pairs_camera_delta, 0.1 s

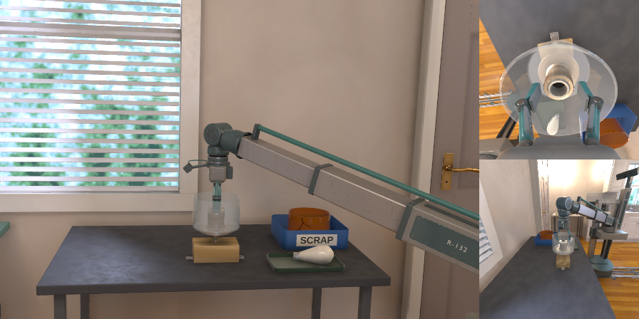R -72 147 1692, -3 99 15, -3 -15 99, 65. Base. Camera 561, 3 -99 -15

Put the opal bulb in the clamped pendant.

position x=+9 y=-51 z=-8 rotation rx=+0.2 ry=+0.1 rz=+1.0 | base forward=+0 left=+0 turn_left=+0.0
